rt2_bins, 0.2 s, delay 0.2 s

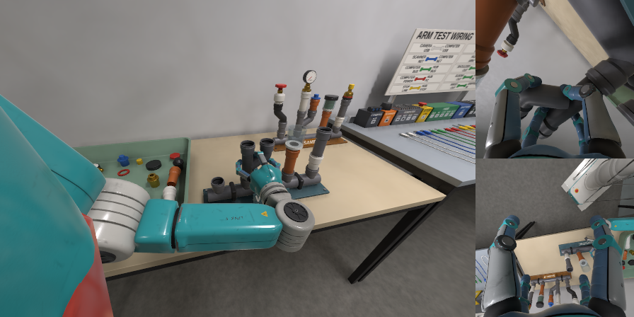R 487 -100 465, 0 0 -100, 0 100 0, 126, tips 0 -73 123, 72 0 123, 0 72 123, -72 0 123. L 457 285 137, 57 82 -1, -2 0 -100, 20, tips 0 18 122, 35 0 122, 0 -15 122, -42 0 122. Base. Head 43 33. Camera 141 61 397, 61 57 -55, 68 -73 0

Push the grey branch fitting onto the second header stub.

0 128 128 128 128 128 128 0 128 128 128 128 128 128 128 128 128 128 128 128 128 129 124 128 128 128 244 128 128 128 129 128 129 128 128 128 128 128 128 128 128 128 128 128
